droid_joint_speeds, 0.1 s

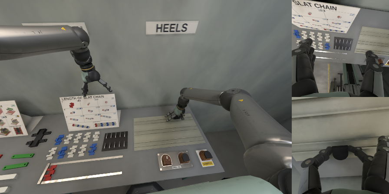R joints 78 36 -117 60 -55 8 31, 601 -360 839, 1 1 -100, 4 100 1, 35, tips 0 -28 144, 23 92 138, 0 25 146, -23 94 136. L joints 122 21 -128 72 -75 36 -134, 641 221 1197, 0 0 -100, 0 -100 0, 126, tips 0 76 145, 23 -74 147, 0 -74 147, -23 -74 147. Torso joints 862. Base. Camera 139 -12 1593, 71 -10 -70, -14 -99 0

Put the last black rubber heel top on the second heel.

[0.13, 0.42, 0.16, 1.05, -0.17, -0.49, 0.44, 0.84, 0.000, 0.000, 0.000, 0.000, -0.020, 0.014, 0.000, 0.000, 0.000, 0.000, 0.000, 0.000, 0.00, 0.00, 0.00, 0.00, 0.00, 0.00, 0.00, 0.00, 0.000, 0.000, 0.000, 0.000, 0.000, 0.000, 0.000, 0.000, 0.000, 0.000, 0.000, 0.000, -0.001, 0.000, 0.000, 0.00]
